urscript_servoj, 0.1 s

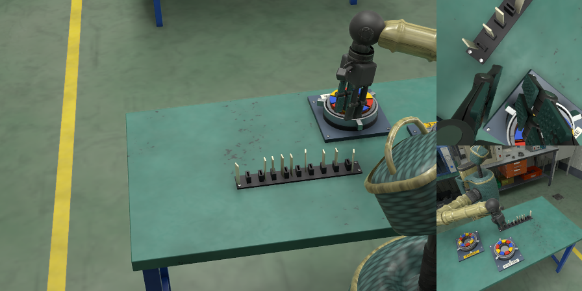R joints 131 63 71 106 119 94 -43, 652 -340 137, 2 17 -98, 100 -7 1, 31. Torso joints 403. Base. Camera -492 737 1234, 68 -40 -61, -54 -84 -6
servoj([2.2830, 1.1013, 1.2311, 1.8580, 2.0703, 1.6417, -0.7490])
rq_move(184)
set_torso([0.403])
set_base([0.000, 0.000, 0.0000])

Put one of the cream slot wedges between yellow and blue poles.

servoj([2.2567, 1.0926, 1.2664, 1.8973, 2.0681, 1.7022, -0.9807])
